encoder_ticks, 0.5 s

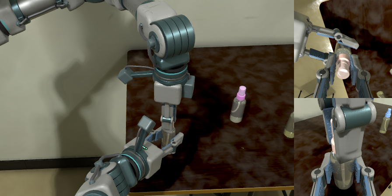R joints 110 24 -125 113 -26 -32 -53, 546 86 140, 55 79 -26, 82 -57 1, 32. L joints 116 24 -100 87 -74 88 -130, 543 81 192, 0 0 -100, 21 98 0, 22. Torso joints 244. Camera 520 -424 717, -4 74 -67, 100 3 -2
3300,2323,620,3330,1754,1679,1443,32,3367,2322,910,3043,1206,3053,566,22,244

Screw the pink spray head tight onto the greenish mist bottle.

3300,2325,621,3328,1752,1684,1444,27,3341,2325,946,3043,1182,3078,225,15,244
